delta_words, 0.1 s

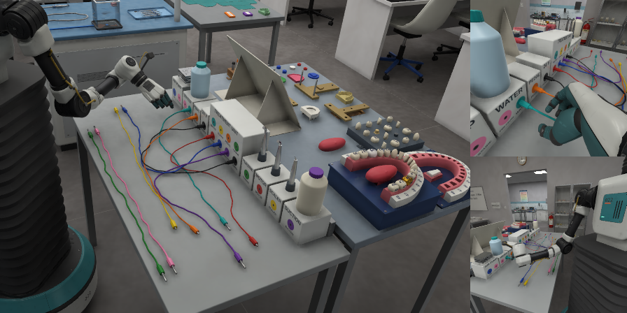R -189 947 1715, 49 83 27, 62 -12 -77, 13, tips 15 27 124, 15 66 125, 7 44 74, -10 41 65, -22 39 60. Base. Camera 1022, 5 57 82, 100 -9 0

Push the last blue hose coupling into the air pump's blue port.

R left 9 up 2 away 1 tipnear 6 ccw 5 tipleft 6 open 1t500499500i500499500m500500500r500500500l500500500 B500500500
